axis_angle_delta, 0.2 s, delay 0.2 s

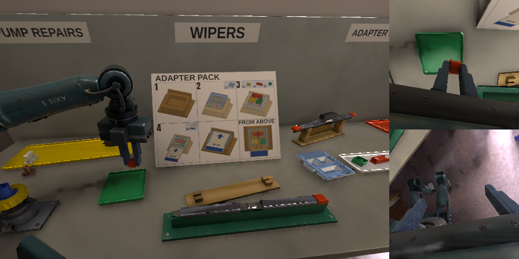R 285 -304 260, 0 0 -100, 0 -100 0, 110. L 371 335 90, -1 1 -100, 33 -94 -1, 19. Base. Head 24 29. Camera 112 37 383, 80 36 -49, 41 -91 0

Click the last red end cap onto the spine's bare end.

right position: 0.0 0.0 0.0
left position: -2.5 -6.5 0.0; rotation: -0.01 0.00 -1.00 37.5; gripper: 0.9
base: 0.0 0.0 0.0
